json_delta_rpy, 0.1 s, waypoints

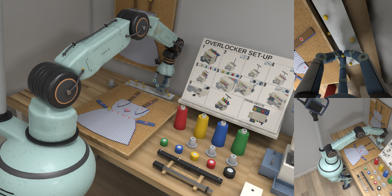R 614 -65 36, -8 12 -99, 54 -83 -15, 5, tips 0 -11 146, 9 6 146, -9 5 146. Base. Camera -525 -574 668, 78 40 -49, 50 -86 9

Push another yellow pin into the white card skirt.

{"arm": {"position": {"x": 0.4, "y": 0.9, "z": -2.0}, "rotation": {"roll": -0.7, "pitch": -0.2, "yaw": -0.8}, "thumb": {"thumb_x": 0.0, "thumb_y": 16.6, "thumb_z": -9.7}, "index": {"index_x": -21.4, "index_y": -11.7, "index_z": -14.4}, "middle": {"middle_x": 20.3, "middle_y": -11.1, "middle_z": -14.1}}, "base": {"forward": -0.3, "left": -0.2, "turn_left": 0.0}}
